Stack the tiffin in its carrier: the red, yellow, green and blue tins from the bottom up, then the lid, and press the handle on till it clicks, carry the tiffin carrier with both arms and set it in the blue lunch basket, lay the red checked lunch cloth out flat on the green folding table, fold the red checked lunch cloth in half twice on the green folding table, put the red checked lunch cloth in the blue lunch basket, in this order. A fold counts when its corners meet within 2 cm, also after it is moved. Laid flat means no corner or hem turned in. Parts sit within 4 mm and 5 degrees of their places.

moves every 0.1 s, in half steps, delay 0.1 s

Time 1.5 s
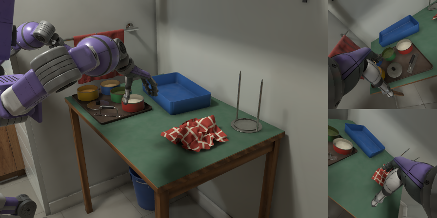C525 R474621531500600500573500569096t515488623i521606624m504606625r487607622e433564443 L398621607500600500427500431096t515512623i521394624m504394625r487393622e318595628

hold
R500494500 L500494500
R500482500e502492496 L500482500e511510501
R499466498e502478496 L499468498e517508498
R499454498e502466496 L499454498e519500497
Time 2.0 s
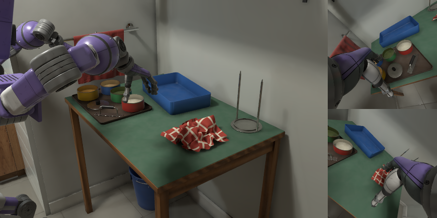C525 R474617531500600500573500569096t515488623i521606624m504606625r487607622e433562442 L398617607500600500427500432096t515512623i521394624m504394625r487393622e320595628

R500446500502500499500e499460498 L500446500502500499500e519488494
R500446500e497458500 L500446500e516482494
R500452500e497458500 L500454500e510478494
R500458500e498458501 L500458500e508476493
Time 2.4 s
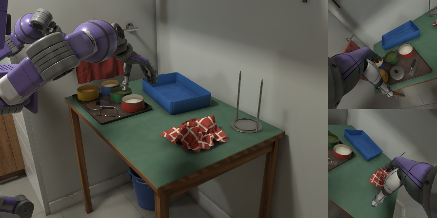C525 R474606531501600501573499569096t515488623i521606624m504606625r487607622e433554442 L398606607501600500427501432096t515512623i521394624m504394625r487393622e323592627

R500458500e498458501 L500456500e510474494
R500458500e498460501 L500456500e510474494
R500458500e498460501 L501458502e510476494
R500460500e500460503 L500462500e509478492
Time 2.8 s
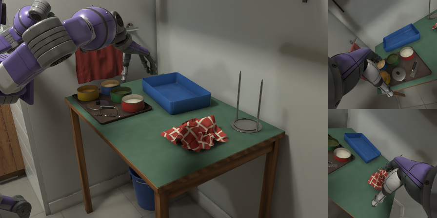C525 R474597531501600501573499569096t515488623i521606624m504606625r487607622e432545442 L398597607501600500427501432096t515512623i521394624m504394625r487393622e325587625

R501464502e501460502 L500464500e509482492
R501472502498500501500e503460503 L500472500498500501500e508486491
Re503476503 L501488502e509502492
L501500502e509510495
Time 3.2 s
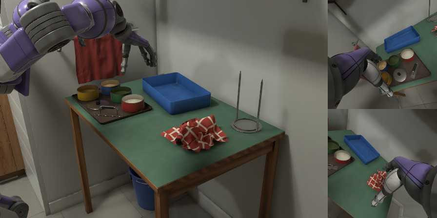C525 R474591531500600500573500569096t515488623i521606624m504606625r487607622e433538443 L398592607500600500427500432096t515512623i521394624m504394625r487393622e326584624

hold
hold
hold
hold
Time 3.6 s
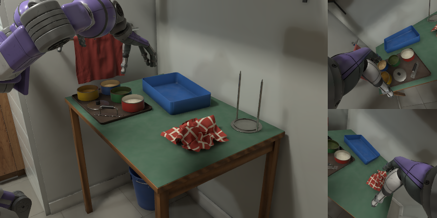C525 R474592531500600500573500569096t515488623i521606624m504606625r487607622e433538443 L398592607500600500427500432096t515512623i521394624m504394625r487393622e327586624

B501499499
B503496495
B506492490
B509487485
B512483481
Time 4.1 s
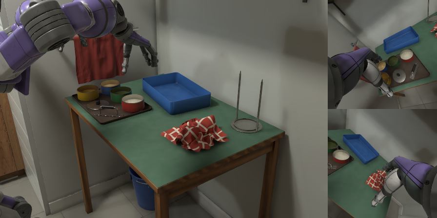C525 R476592528500600500574500567096t515488623i521606624m504606625r487607622e435538439 L402592605500600500426500433096t515512623i521394624m504394625r487393622e333586623

B515479476
B517476472
B519473468
B521470465
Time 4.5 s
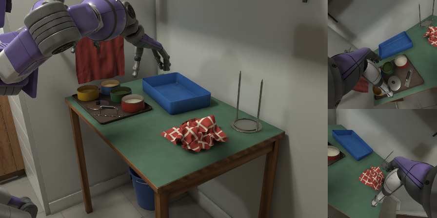C525 R489592515500600500579500562096t515488623i521606624m504606625r487607622e441538429 L420592597500600500421500438096t515512623i521394624m504394625r487393622e354586620

B523467461
B525464458
B526462456
R502500499 B527461455
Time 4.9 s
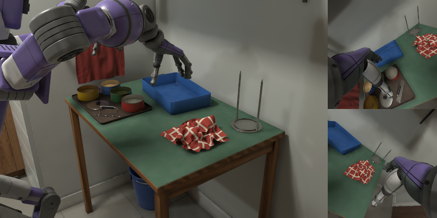C525 R506592494500600500585500553096t515488623i521606624m504606625r487607622e449538412 L447592583500600500415500448096t515512623i521394624m504394625r487393622e385586612

B528459453
B529458452
B529459452
B529458451
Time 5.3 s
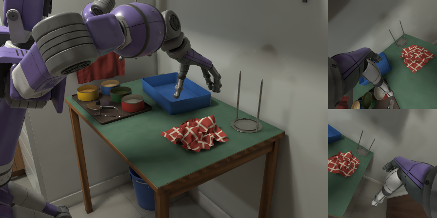C525 R522592469500600500591500542096t515488623i521606624m504606625r487607622e455538397 L474592564500600500409500458096t515512623i521394624m504394625r487393622e411586602

B528458452
B528459453
L499498498 B527460454
B527462455
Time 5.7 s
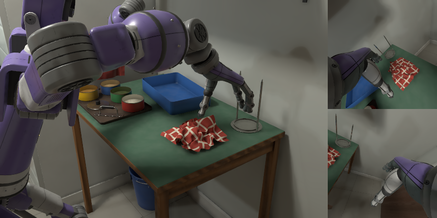C525 R537592433500600500596500528096t515488623i521606624m504606625r487607622e460538370 L504592535500600500404500473096t515512623i521394624m504394625r487393622e453586580

B525465458
B523467461
B522468463
B520472467
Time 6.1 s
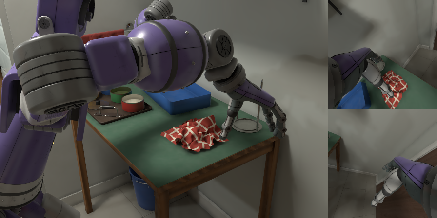C525 R545592405500600500599500516096t515488623i521606624m504606625r487607622e461538352 L525592510500600500401500484096t515512623i521394624m504394625r487393622e478585561

B518475471
B515479475
B513482479
B510486484
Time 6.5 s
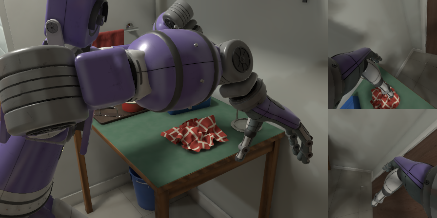C525 R549592385500600500600500508096t515488623i521606624m504606625r487607622e461538341 L537592491500600500400500492096t515512623i521394624m504394625r487393622e493585548

B507490489
B504495494
hold
hold
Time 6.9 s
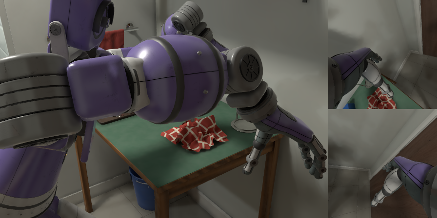C525 R550592378500600500600500505096t515488623i521606624m504606625r487607622e461538337 L541592484500600500400500495096t515512623i521394624m504394625r487393622e498585543

hold
hold
hold
Lt500508497i502486494m500486498r499489496
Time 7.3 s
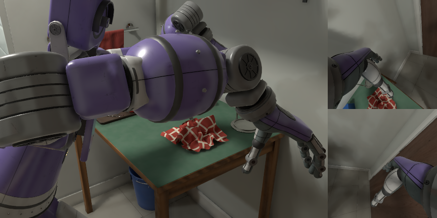C525 R549592378500600500600500505096t515488623i521606624m504606625r487607622e461538337 L541592485500600500400500495096t515512623i521394624m504394625r487393622e497586544

Lt501517492i502488494
Lt502518491i502488494
Li501490494m500497499
Li501490494
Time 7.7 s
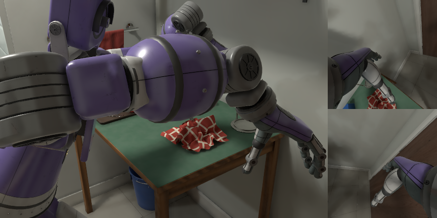C525 R550592378500600500600500505096t515488623i521606624m504606625r487607622e461538337 L541592485500600500400500495096t517528616i523384620m504380623r487383618e498586544

Li501490493
Li501490494
Li501491494
hold
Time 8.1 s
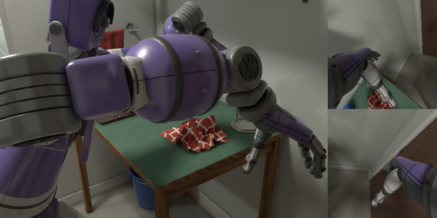C525 R550592378500600500600500505096t515488623i521606624m504606625r487607622e461538337 L541592485500600500400500495096t517531614i524376615m504380623r487382618e498586544

hold
L495506518500498500500e483494523
L488516540e462486547
L480526571502494499500e433480575
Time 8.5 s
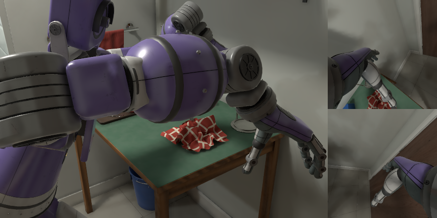C525 R550592378500600500600500505096t515488623i521606624m504606625r487607622e461538337 L540593487500600500400500494096t517531614i524370610m504380623r487382618e494584548

L474534592500494497500e405482592
L471538600500492497500e394490585
L469538602500492497500
L468540603500492497500
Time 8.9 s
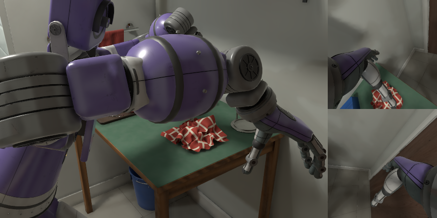C525 R549592378500600500600500505096t515488623i521606624m504606625r487607622e461538337 L536599503501600500400502490096t517531614i524370610m504380623r487382618e479582562

L465542605500492497500
L462540602502492499500
L460540602502492499500
L457540599502490499500
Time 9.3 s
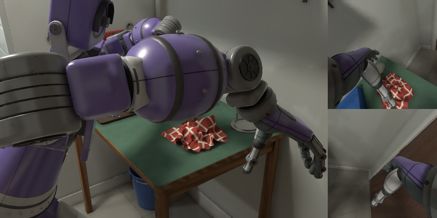C525 R549592378500600500600500505096t515488623i521606624m504606625r487607622e461538337 L527608527503600501401503484096t517531614i524370610m504380623r487382618e446580575

L454540599500490497500
L450540597500492497500
L447540597500492497500
L444540594500490497500e398456475
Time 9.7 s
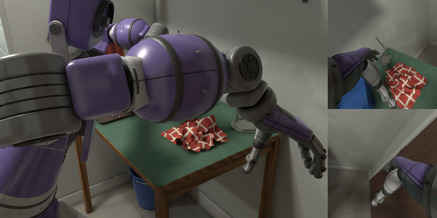C525 R549592378500600500600500505096t515488623i521606624m504606625r487607622e461538337 L517617547505600502403505478096t517531614i524370610m504380623r487382618e420569573

L442540594500490497500e413464470
L440540590502492499500e425468470
L436540591502492499500e435470469
L434540585500492497500e444476470
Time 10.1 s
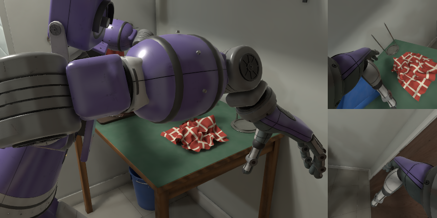C525 R550592378500600500600500505096t515488623i521606624m504606625r487607622e461538337 L505625566506600503404507472096t517531614i524370610m504380623r487382618e404562567

L431540585500490497500e451480471
L427542583502490499500e459482472
L427540578502492499500e469482477
L423540579502492499500e476480479
